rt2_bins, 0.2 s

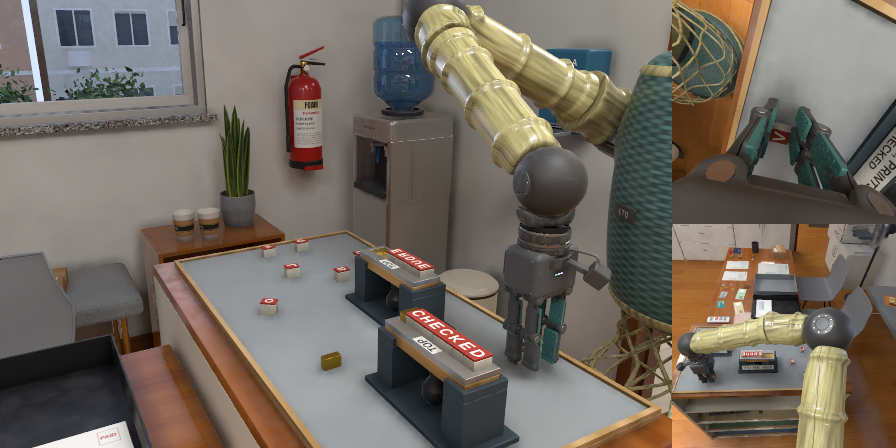R 497 289 41, 0 0 -100, 90 43 0, 25. Camera 837 962 445, -10 -95 -31, -99 11 -1

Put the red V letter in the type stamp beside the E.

0 130 125 141 128 128 116 255
